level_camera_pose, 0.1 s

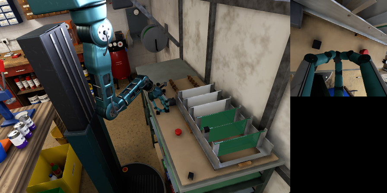R 33 682 836, 47 83 -30, -10 -28 -95, 15, tips 0 -17 153, 10 6 150, -17 10 153. Base. Camera 766, -8 57 82, 99 14 0
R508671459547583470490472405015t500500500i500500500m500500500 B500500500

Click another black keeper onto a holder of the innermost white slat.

R517662455550584480508472404000t500507497i497498498m510494495
